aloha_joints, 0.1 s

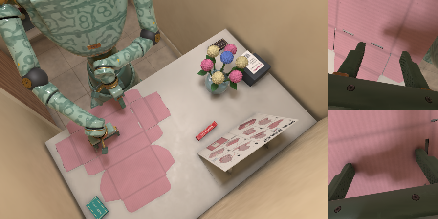R joints 52 4 -64 49 73 -92 53, 509 -75 15, 1 0 -100, 25 -97 0, 100. L joints 22 6 -53 106 52 -132 29, 374 35 91, 30 6 -95, -91 -28 -30, 57. Torso joints 440. Base. Camera 859 107 1148, -34 10 -94, 31 95 -1
[0.390, 0.113, -0.927, 1.843, 0.900, -2.302, 0.499, 0.52, 0.905, 0.073, -1.116, 0.859, 1.270, -1.611, 0.925, 0.91, 0.440, 0.000, 0.000, 0.000]

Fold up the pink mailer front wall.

[0.315, 0.114, -1.085, 1.910, 0.723, -2.289, 0.565, 0.52, 0.871, 0.110, -1.125, 0.934, 1.264, -1.621, 0.962, 0.91, 0.439, 0.000, 0.000, 0.001]
